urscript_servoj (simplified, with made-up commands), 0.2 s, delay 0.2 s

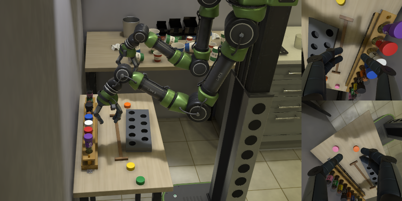R joints 8 -6 130 -12 -86 -165, 446 -297 1073, 0 0 -100, -90 44 0, 43, tips 0 -31 146, 12 30 146, -12 30 146. L joints -18 11 104 -18 -81 -153, 562 97 1042, -1 -1 -100, 98 20 -1, 43, tips 0 31 145, 12 -29 146, -12 -29 146. Torso joints 771. Base. Camera 591 1386 1984, -14 -83 -54, -99 13 4
right: servoj([0.1452, -0.1009, 2.2667, -0.2018, -1.4969, -2.8819])
right: rq_move(167)
right: set_thumb([0.000, -0.031, 0.146])
right: set_index([0.012, 0.030, 0.146])
right: set_middle([-0.012, 0.030, 0.146])
left: servoj([-0.3167, 0.1961, 1.8222, -0.3172, -1.4050, -2.6718])
left: rq_move(168)
left: set_thumb([0.000, 0.031, 0.145])
left: set_index([0.012, -0.029, 0.146])
left: set_middle([-0.012, -0.029, 0.146])
set_torso([0.771])
set_base([0.000, 0.000, 0.0000])

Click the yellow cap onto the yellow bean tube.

right: servoj([0.1446, -0.1006, 2.2655, -0.2029, -1.4960, -2.8817])
right: set_thumb([0.000, -0.031, 0.145])
left: servoj([-0.1256, -0.0293, 1.9771, -0.2303, -1.2891, -2.8028])
left: rq_move(169)
left: set_index([0.012, -0.030, 0.146])
set_base([0.000, 0.000, -0.0003])
